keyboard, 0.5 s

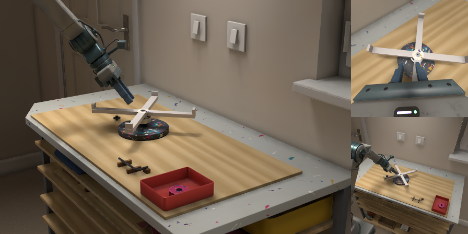R -146 492 1608, 59 81 -5, -1 -5 -100, 32. Camera 599, 0 33 95, 100 1 0

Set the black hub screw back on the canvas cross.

> a38 f12 w59 k6 q26 j28 x6
